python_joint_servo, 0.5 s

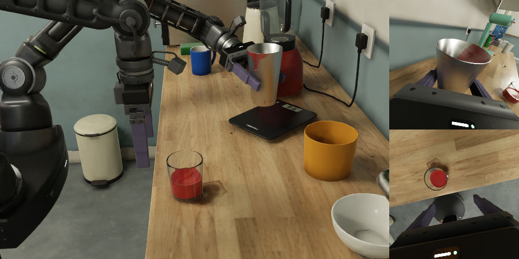R joints -84 13 -79 107 -8 73 7, 434 -198 158, 0 0 -100, 0 -100 0, 110. L joints -1 40 -13 75 71 55 70, 737 102 163, 52 -78 -34, -83 -55 0, 78. Torso joints 542. Camera 535 -975 590, 0 89 -46, 100 -3 -5
right.servo_j([-1.464, 0.219, -1.380, 1.859, -0.140, 1.274, 0.129])
right.gripper.move(0.110)
left.servo_j([-0.012, 0.703, -0.236, 1.310, 1.245, 0.962, 1.217])
left.gripper.move(0.078)
torso.move(0.542)

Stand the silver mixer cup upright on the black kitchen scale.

right.servo_j([-1.465, 0.218, -1.381, 1.859, -0.140, 1.274, 0.129])
left.servo_j([0.097, 0.837, -0.243, 1.140, 1.275, 0.978, 1.220])
left.gripper.move(0.068)
